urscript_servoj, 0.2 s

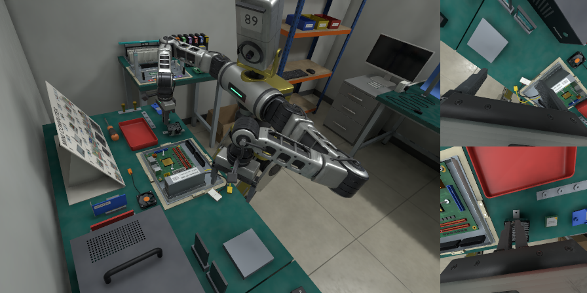R joints 96 66 -103 134 -94 83 67, 315 -230 88, 0 0 -100, 1 -100 0, 8. L joints 107 78 -87 120 103 -105 74, 340 331 220, 1 0 -100, 50 -87 0, 106. Torso joints 370. Base. Camera 677 675 777, -47 -60 -64, -84 52 13
servoj([1.6717, 1.1521, -1.7958, 2.3355, -1.6337, 1.4497, 1.1747]) # right
rq_move(237) # right
servoj([1.8669, 1.3646, -1.5137, 2.1000, 1.8006, -1.8324, 1.2863]) # left
rq_move(10) # left
set_torso([0.370])
set_base([0.000, 0.000, 0.0000])

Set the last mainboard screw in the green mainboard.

servoj([1.6855, 0.9660, -1.7996, 2.3499, -1.6159, 1.4278, 1.3725]) # right
rq_move(255) # right
servoj([1.8651, 1.3663, -1.5149, 2.1006, 1.7994, -1.8297, 1.2850]) # left
set_torso([0.371])
set_base([0.000, 0.000, 0.0001])
